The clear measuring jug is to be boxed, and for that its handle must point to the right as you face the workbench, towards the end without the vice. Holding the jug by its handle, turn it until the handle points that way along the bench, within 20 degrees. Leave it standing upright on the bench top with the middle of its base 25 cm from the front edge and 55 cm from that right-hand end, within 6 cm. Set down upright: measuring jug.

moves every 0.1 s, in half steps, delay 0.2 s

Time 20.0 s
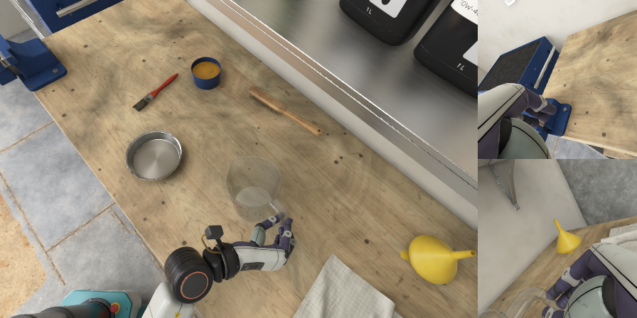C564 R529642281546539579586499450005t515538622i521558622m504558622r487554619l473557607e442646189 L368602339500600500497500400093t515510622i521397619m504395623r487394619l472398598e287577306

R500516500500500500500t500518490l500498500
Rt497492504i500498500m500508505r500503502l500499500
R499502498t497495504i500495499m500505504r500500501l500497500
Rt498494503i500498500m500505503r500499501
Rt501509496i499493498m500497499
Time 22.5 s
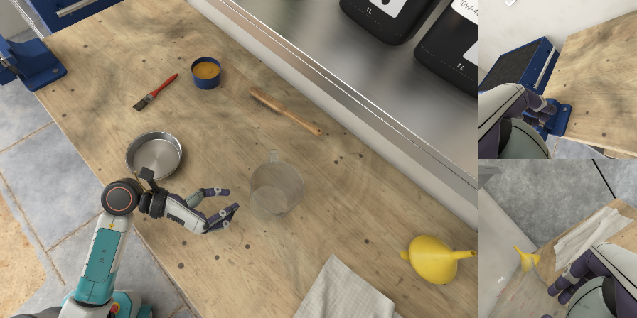C564 R498642297587525543543505410022t514529622i521566623m504566623r488566620l472569607e422658232 L368602339500600500497500400093t515510622i521397619m504395623r487394619l472398598e287577306

R506492578497532508500
R519496573496532509500
R532498562493530508500
R541500551493526508500e518420598
R546502537495522507500e516420584
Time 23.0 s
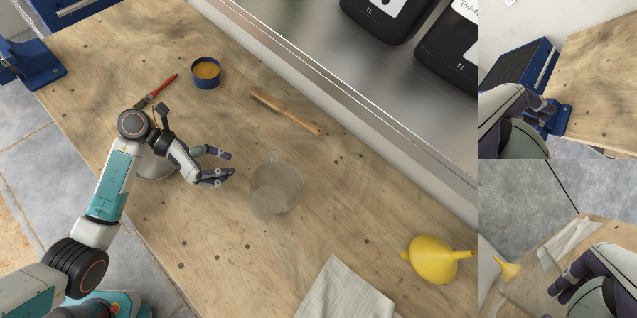C564 R500640318594532513512504401022t514529622i521566623m504566623r488566620l472568608e423642268 L368602339500600500497500400093t515510622i521397619m504395623r487394619l472398598e287577306

R544506525495516507500e518426567
R532506515496508504500e516446541
R516502505499502503500
hold
hold
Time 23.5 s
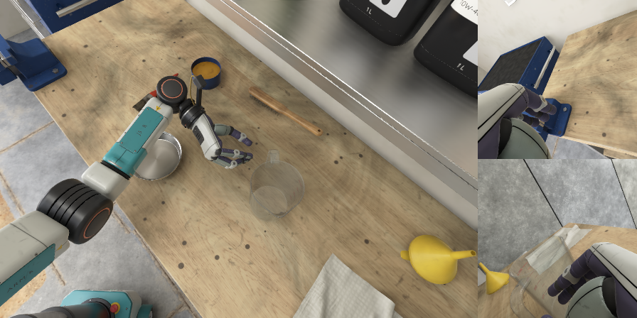C564 R511641325593537496496499400022t514529622i521566623m504566623r488566620l472568608e428626283 L368602339500600500497500400093t515510622i521397619m504395623r487394619l472398598e287577306

hold
L500498500
R499498498e498510501 Le501504502
Re498522501 L499496498e504508503
Re499530503 Le504512503
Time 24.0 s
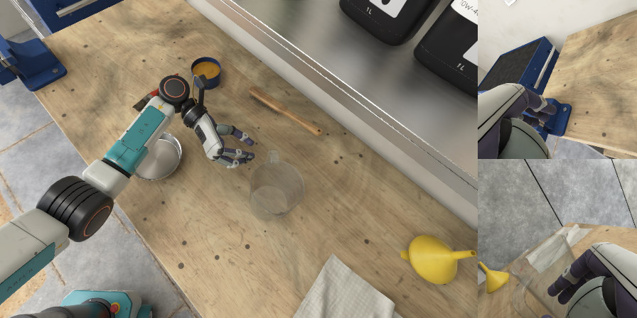C564 R511641325593537496496500400022t514529622i521566623m504566623r488566620l472568608e428627283 L368602339500600500497500400093t515510622i521397619m504395623r487394619l472398598e287577307

Re499534503 Le504512504
Re500536504 Le506514504
Re500536504 Le506516504
Re503532505 L500500500e506516504
R500498500e503526505 Le504512504
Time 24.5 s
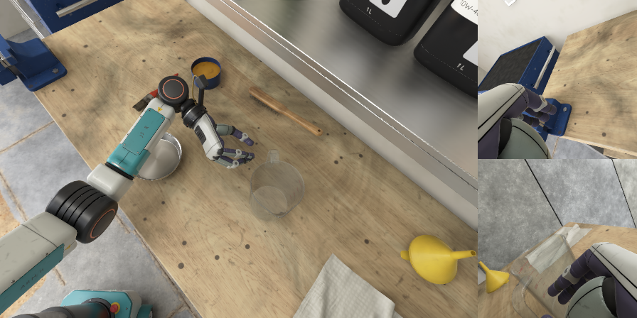C564 R511641325593538496496500400022t514529622i521566623m504566623r488566620l472568608e427636284 L368602339500600500497500400093t515510622i521397619m504395623r487394619l472398598e288581308

R500500500e502518504 Le504508503
Re501510502
hold
hold
hold
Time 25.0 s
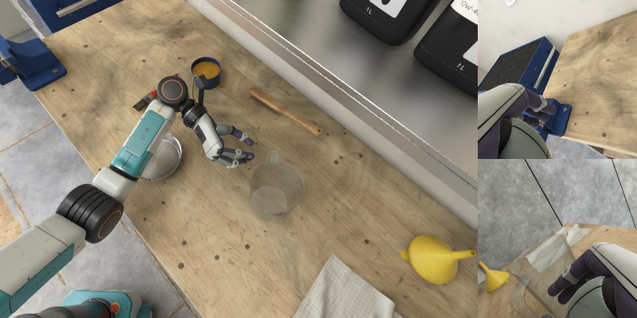C564 R511641325593538496496500400022t514529622i521566623m504566623r488566620l472568608e428640284 L368602339500600500497500400093t515510622i521397619m504395623r487394619l472398598e289583308

hold
R519504497501502506500
R537508497501504511500
R544510498502504513500
R542512499502504513500
R537512497502504513500 L499500498
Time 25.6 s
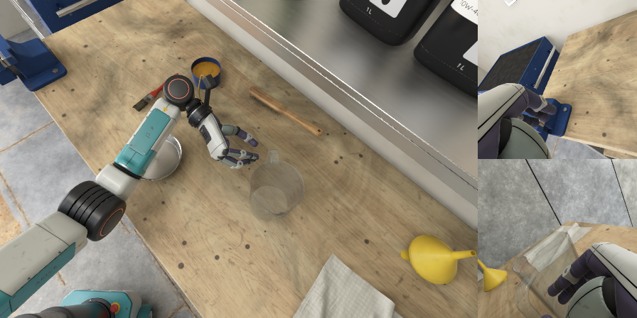C564 R516643325590542495494500400022t514529622i521566623m504566623r488566620l472568608e432635286 L368602339500600500497500400093t515510622i521397619m504395623r487394619l472398598e289583308

R530512498501504511500
R526510498500502509500
R520508499501500506500
R511504499500500504500
hold
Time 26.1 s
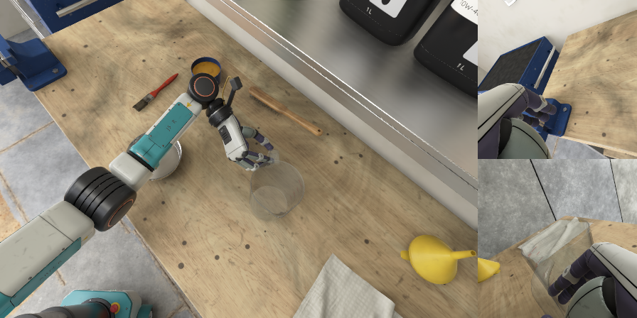C564 R525646324586551492491500400022t514529622i521566623m504566623r488566620l472568608e439625289 L368602339500600500497500400093t515510622i521397619m504395623r487394619l472398598e289583308

hold
R499500498
Rt501502500i500496499m500498500r500497500l500503500
Rt501505500i500493499m500494500r500494500l500499500
Rl500499500
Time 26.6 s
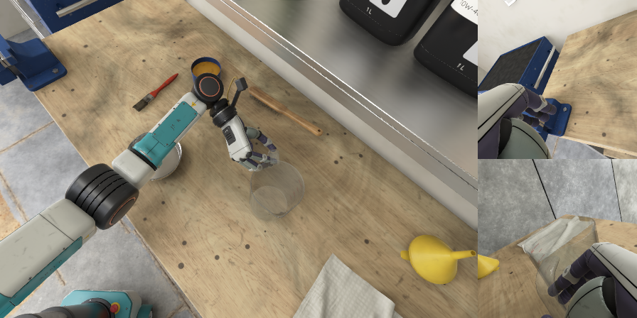C564 R526647324585552492491500400022t514529622i521566623m504566623r488566620l472568608e440625289 L368602339500600500497500400093t515510622i521397619m504395623r487394619l472398598e289583308

Rt500505500i500497500m500494500r500494500l500499500
Rt500504500i500498500m500494500r500494500
Rt500504500i500496499m500496500r500494500l501500500
Rt500504500i500496499m501500499r500494500
Rt500499500i500496499r500495500
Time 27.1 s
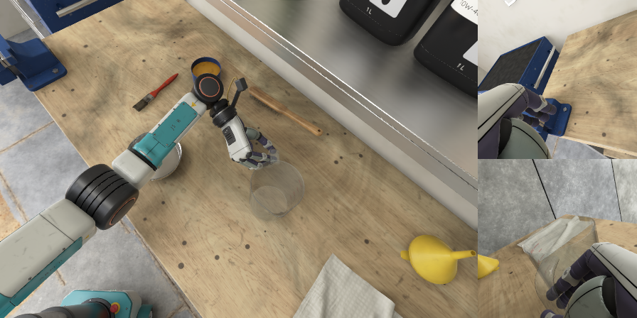C564 R526647324585552492491500400009t515535622i521559622m503558624r488557620l472568608e440625289 L368602339500600500497500400093t515510622i521397619m504395623r487394619l472398598e289583308

Rt500503499i500501500m500496499r500498499l500499500
Rt501509496i500498499m500495499r500497499l500495500
Rt501516494i500496499m500494499r500497499l500492500
Rt501517493i500494498l500490499
Rt501516494m500494498r501497499l500490499
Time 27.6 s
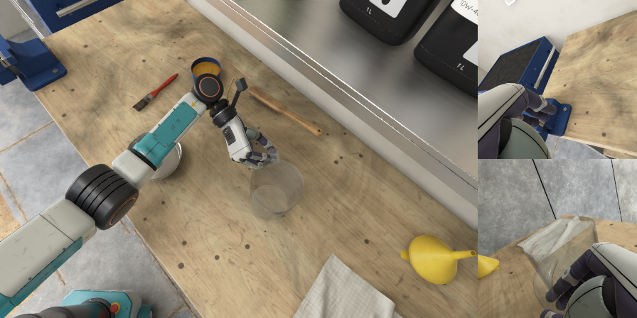C564 R526647324585552492491500400006t515535622i521556621m504557623r487554620l473565608e440625289 L368602339500600500497500400093t515510622i521397619m504395623r487394619l472398598e289583308

hold
hold
R495498498502494499500m501494497
R487498497502488499500
R479500495500482500500
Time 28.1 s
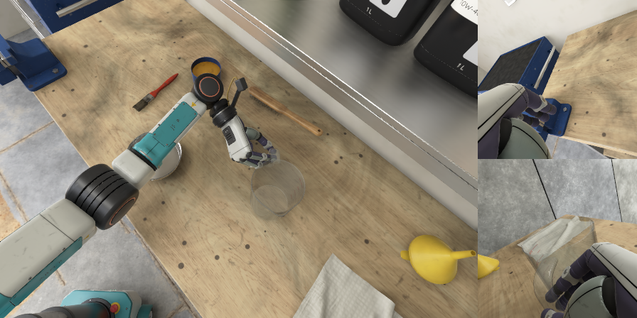C564 R526647324585552493491500400005t515536622i521556621m503557623r488553620l472554607e439627288 L368602339500600500497500400093t515510622i521397619m504395623r487394619l472398598e289583308

R477500494500476500500
R473502491500472500500
R471500488501470497500
R470498484501468497500
R470498481500466500500
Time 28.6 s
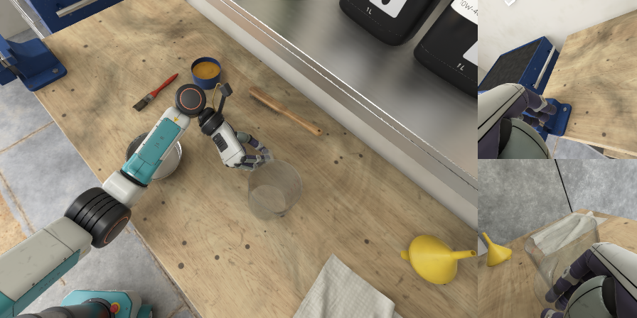C564 R519647323584552511513500401005t516536622i521556621m504556623r488553620l472554607e429647278 L368602339500600500497500400093t515510622i521397619m504395623r487394619l472398598e289583308

R472498480500466500500e480558438
R474500480501466497500e495552428
R475500477502466499500e499546427
R475498477500466500500e503540427
R477500476500466500500e503536427
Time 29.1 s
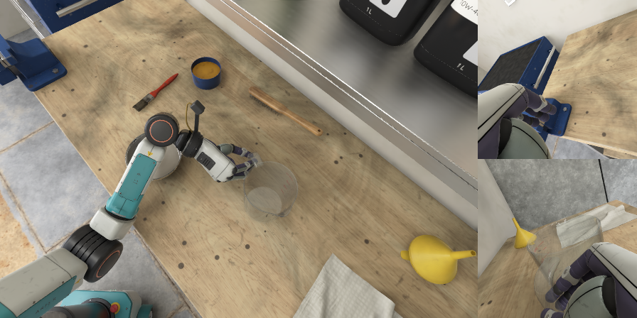C564 R511647320576552538545500411005t516536622i521556621m504556623r488553620l472554607e424662260 L368602339500600500497500400093t515510622i521397619m504395623r487394619l472398598e289583308

R480500474500466500500e500530428
R481498471500466500500e499526427
R482500469500466500500
R485500470502466499500
R486500469502466499500
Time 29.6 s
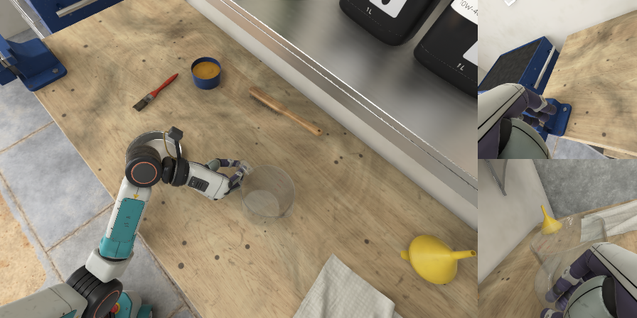C564 R504647313560552561572500430005t516536622i521556621m504556623r488552620l473554607e424670240 L368602339500600500497500400093t515510622i521397619m504395623r487394619l472398598e289583308

R490498467500464500500
R492498466500464500500
R492500466500466500500e525496411
R494500467500466500500
R499500467500464500500
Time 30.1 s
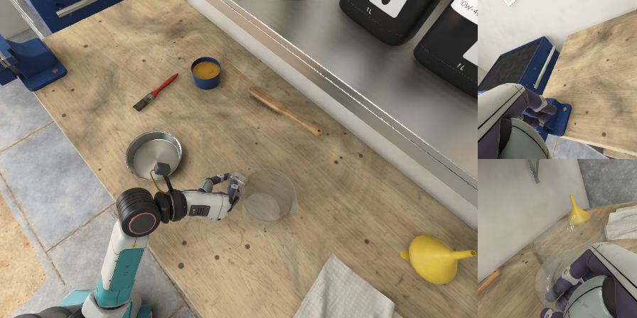C564 R500647306539552576589500455005t516536622i521556621m504556623r488552620l473554607e426672223 L368602339500600500497500400093t515510622i521397619m504395623r487394619l472398598e289583308

R501500466500464500500
R501500466501466502500
R502500465501466502500
R505500466500464500500t499515494i499495499e536448408
R508500467500464500500e542438409
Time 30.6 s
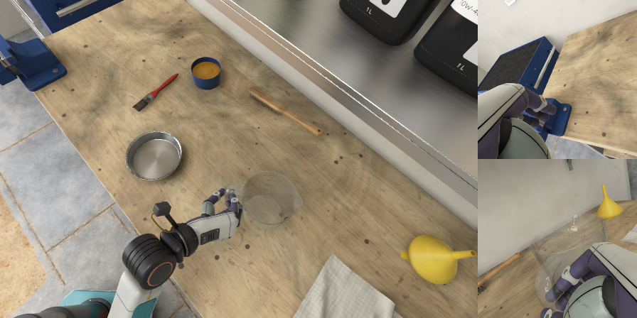C564 R499647297512552584599499486005t516536622i521556621m504556623r488552620l473554607e434667198 L368602339500600500497500400093t515510622i521397619m504395623r487394619l472398598e289583308

R511500468501464502500e541430417
R511500468501464502500e543424425
R513500469500466500500e544416433
R516500470500466500500e546412445
R520500472499466503500e537432468
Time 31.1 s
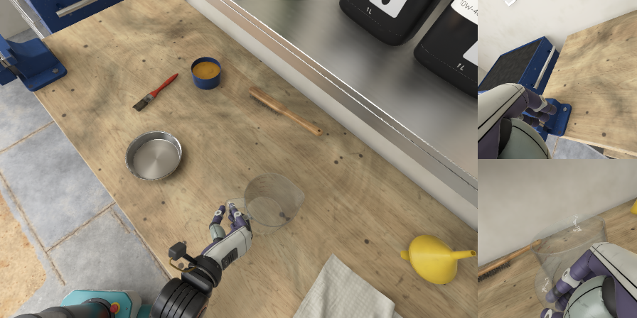C564 R500647288483552584598499521005t516536622i521556621m504556623r488552620l473554607e444649175 L368602339500600500497500400093t515510622i521397619m504395623r487394619l472398598e289583308

R522500473499466503500e524468494
R523500475500466500500
R523500475500464500500
R522500478500464500500
R526500480500464500500
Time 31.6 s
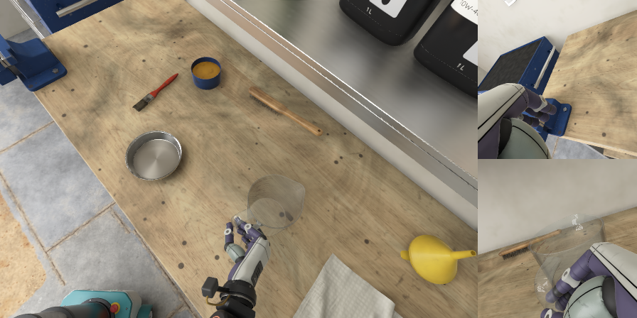C564 R504647280457553574586500550005t516536622i521555621m504556623r488552620l473554607e453635168 L368602339500600500497500400093t515510622i521397619m504395623r487394619l472398598e289583308

R527500482500464500500
R528500484500466500500
R527500486500468500500
R526500489500470500500
R523500493500476500500
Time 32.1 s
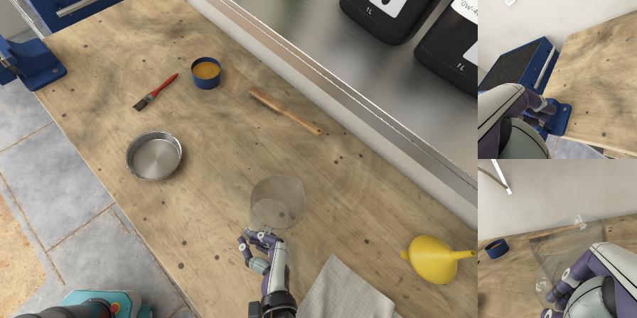C564 R511647273433552553562500578005t516536622i521555621m504556623r488552620l473554607e465633181 L368602339500600500497500400093t515510622i521397619m504395623r487394619l472398598e289583308

R520500495500480500500
R515500495500482500500
R513500495498486501500
R508500498498492501500
hold
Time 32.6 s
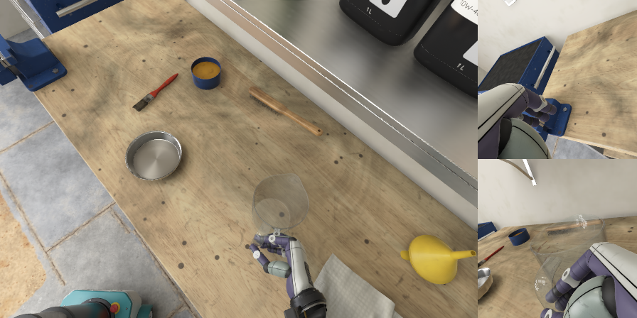C564 R517647271423552538544499590005t516536622i521555621m504556623r488552620l473554607e473627192 L368602339500600500497500400093t515510622i521397619m504395623r487394619l472398598e289583308

hold
R499500498500508500500t499512496i500497499m500495498r500499500
R498500496500516500500t500504499i500499500m500498500r500499500
R497500495500522500500t500499500i500501500m500501500r500500499e476514461
R497498495500526500500r500500499l500501500
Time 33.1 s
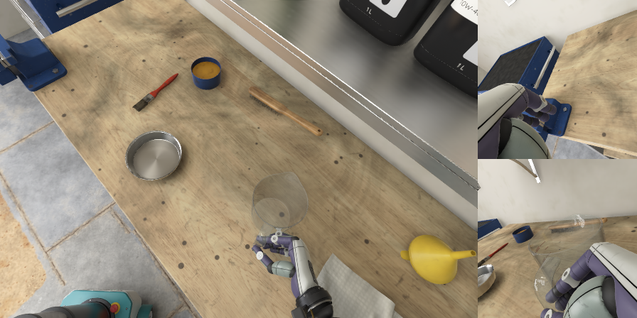C564 R517647270424552539546500589005t515535622i521555621m504556623r488553620l473554607e472629190 L368602339500600500497500400093t515510622i521397619m504395623r487394619l472398598e289583308

R501496493500530500500t500500499i500501500m500501499r500501500l500502500
R502492490501534502500t500500499i500501500r500501500
R502490486503536501500t500498500i500503501m500503500r500503500l500504501
R501490484503536501500t500494500i500507502m500507500r500508500l500506501
R501490484502536504500t500490499i500510501m500511499r500515501l500514501
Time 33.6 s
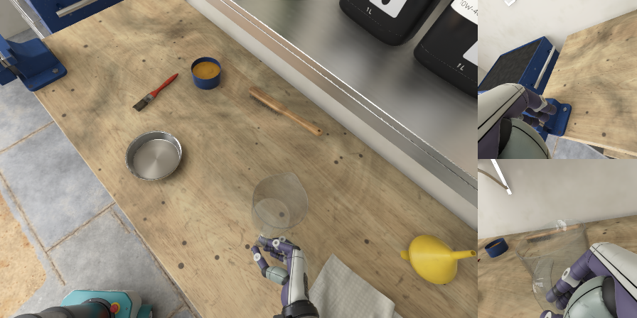C564 R518647269438552559568500573010t515533622i521557622m504559623r487554620l473555607e462633177 L368602339500600500497500400093t515510622i521397619m504395623r487394619l472398598e289583308

R499494485502536504500t500493500i500510501m500509500r500511500l499512500e460500453
R497494486503536501500t500497500i500506500r500508499l500509500
R494496488503536501500l500505500e455510464
R491498491503536501500r500502500e453520474
R490500494504536500500
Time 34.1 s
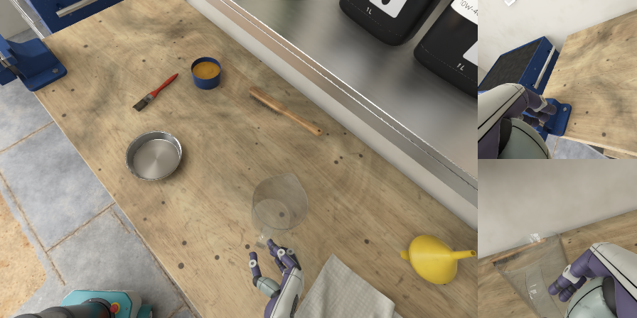C564 R518644266461550578589500545029t515525622i521569623m504570623r487568619l472570608e451635166 L368602339500600500497500400093t515510622i521397619m504395623r487394619l472398598e289583308

R488500495505536502500e467494470
R487502497504536503500e466508481
R487502497504536500500
R488500499504536500500
R488500499504536500500
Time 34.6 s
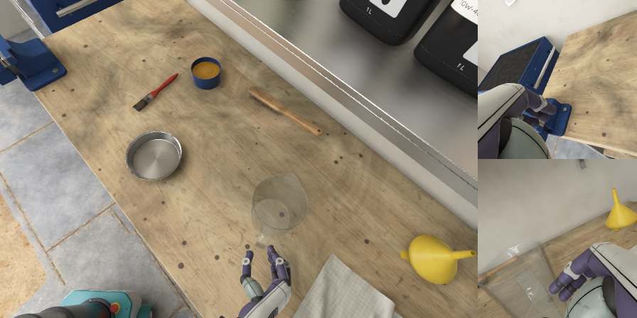C564 R516645265490546588599499512029t515525622i521569623m504570623r487570620l472572608e439640162 L368602339500600500497500400093t515510622i521397619m504395623r487394619l472398598e289583308

R491500500504538500500
R489502501504538500500
R487502502504536500500
R490502503504536498500
R490502503502536499500
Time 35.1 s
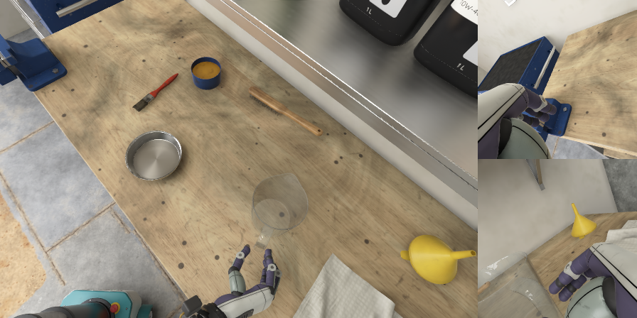C564 R514645265521542588597500477029t515525622i521569623m504570623r487570620l472572608e424662180 L368602339500600500497500400093t515510622i521397619m504395623r487394619l472398598e289583308

R489502505502536499500e453544589
R489500505503538496500e453536593
R489500505503538496500
R490500507504536498500
R493502508502536499500e462512589
